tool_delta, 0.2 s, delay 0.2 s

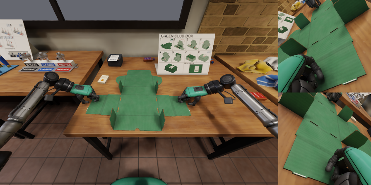R 274 441 348, -13 99 3, -96 -14 23, 17, tips 17 25 106, 17 70 108, 6 43 75, -10 40 66, -21 39 60. L -284 441 360, 12 99 3, -98 12 -18, 17, tips 16 -24 106, 17 -69 108, 6 -44 75, -10 -40 66, -22 -39 60. Base. Head 0 32. Camera 439, 0 70 71, 100 0 0

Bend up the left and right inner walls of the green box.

R500511502500500499501t500500501i500500500m500500500r500500500l500499500 L502490501500500500501t501501500i500500500m500500500r500500500l501500500 B500500500
